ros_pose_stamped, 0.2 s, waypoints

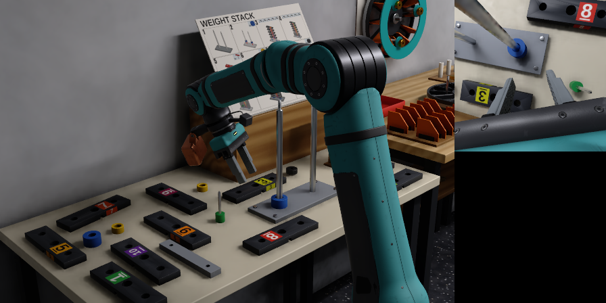R 698 -171 100, -38 -24 -89, -46 89 -5, 53. Camera -451 761 719, 74 -57 -35, -61 -79 -3
pose: {position: {x: 0.6984, y: -0.1708, z: 0.0996}, orientation: {x: 0.223, y: -0.947, z: 0.077, w: 0.218}}
gripper: {position: 0.0531}

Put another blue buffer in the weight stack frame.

pose: {position: {x: 0.7272, y: -0.1026, z: 0.1246}, orientation: {x: 0.296, y: -0.927, z: 0.087, w: 0.212}}
